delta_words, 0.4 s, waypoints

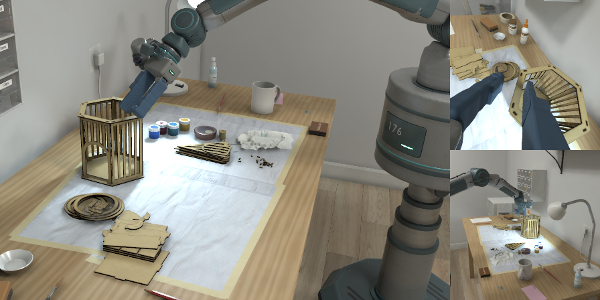R -208 486 1243, -55 70 -46, -61 4 79, 39. Camera 682, 3 43 90, 100 -6 0

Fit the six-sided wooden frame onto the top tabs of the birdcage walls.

R right 19 up 44 away 16 tipaway 0
